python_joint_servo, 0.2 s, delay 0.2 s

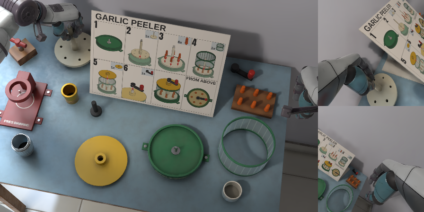R joints 0 146 -28 121 52 3 85, 542 -520 408, 0 0 -100, 100 0 0, 25, tips 21 35 153, 30 81 155, 6 81 154. L joints 60 32 -49 75 61 -57 -14, 830 162 115, 1 -1 -100, -76 65 -1, 4, tips 22 -48 152, 30 -71 153, 6 -73 154. Torso joints 543. Camera 33 -260 1387, 42 7 -91, 16 -99 0
right.servo_j([0.004, 2.544, -0.493, 2.105, 0.899, 0.052, 1.490])
right.gripper.move(0.025)
right.move_thumb(0.021, 0.035, 0.153)
right.move_index(0.030, 0.081, 0.155)
right.move_middle(0.006, 0.081, 0.154)
left.servo_j([1.056, 0.557, -0.854, 1.306, 1.067, -0.994, -0.250])
left.gripper.move(0.004)
left.move_thumb(0.022, -0.048, 0.152)
left.move_index(0.030, -0.071, 0.153)
left.move_middle(0.006, -0.073, 0.154)
torso.move(0.543)

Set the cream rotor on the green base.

right.servo_j([-0.003, 2.541, -0.490, 2.103, 0.899, 0.049, 1.489])
right.move_thumb(0.021, 0.035, 0.154)
right.move_index(0.030, 0.081, 0.154)
left.servo_j([1.149, 0.594, -0.830, 1.400, 1.128, -1.139, -0.230])
left.gripper.move(0.000)
left.move_thumb(0.023, -0.062, 0.147)
left.move_index(0.030, -0.063, 0.150)
left.move_middle(0.006, -0.066, 0.151)
torso.move(0.544)
